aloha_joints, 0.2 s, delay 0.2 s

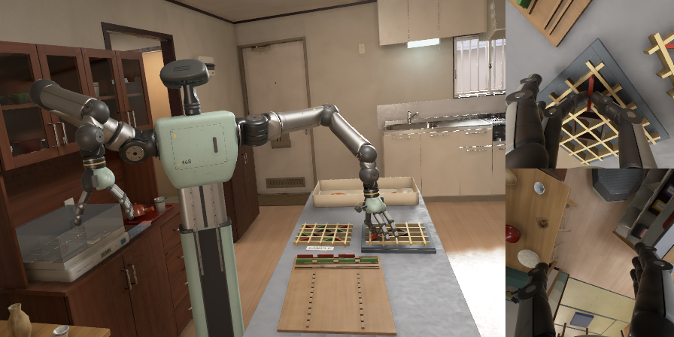R joints -23 134 31 120 -68 33 57, 445 -326 357, 0 0 -100, 0 100 0, 126, tips 0 -75 145, 23 74 147, 0 74 147, -23 74 147. L joints 70 106 -102 101 -52 -1 100, 279 637 63, 11 3 -99, -96 -27 -11, 0, tips 0 10 144, 23 -78 145, 0 -7 146, -23 -78 145. Torso joints 831. Base. Camera 1659 -128 687, -96 20 -20, 23 97 -11
[1.221, 1.841, -1.783, 1.763, -0.902, -0.026, 1.753, 0.00, 0.000, 0.010, 0.144, 0.023, -0.078, 0.145, 0.000, -0.007, 0.146, -0.023, -0.078, 0.145, -0.405, 2.334, 0.533, 2.089, -1.181, 0.584, 0.997, 1.00, 0.000, -0.075, 0.145, 0.023, 0.074, 0.147, 0.000, 0.074, 0.147, -0.023, 0.074, 0.147, 0.831, 0.000, 0.000, 0.000]

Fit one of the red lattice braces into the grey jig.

[1.219, 1.843, -1.807, 1.704, -0.863, 0.089, 1.714, 0.00, 0.000, -0.009, 0.134, 0.023, -0.078, 0.145, 0.000, 0.021, 0.128, -0.023, -0.078, 0.145, -0.406, 2.334, 0.533, 2.088, -1.181, 0.584, 0.996, 1.00, 0.000, -0.075, 0.145, 0.023, 0.074, 0.147, 0.000, 0.074, 0.147, -0.023, 0.074, 0.147, 0.831, 0.000, 0.000, 0.000]
